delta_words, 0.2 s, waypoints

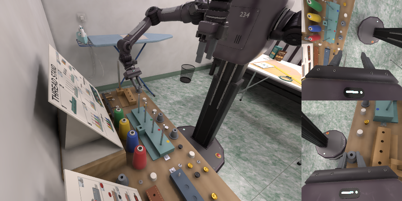R -45 505 820, 47 74 -48, -72 0 -69, 28. L 213 180 531, 0 100 0, 76 0 65, 60. Base. Camera 539, 4 60 80, 100 -7 0

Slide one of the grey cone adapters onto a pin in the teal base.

R up 6 near 1 cw 1 close 28 L right 0
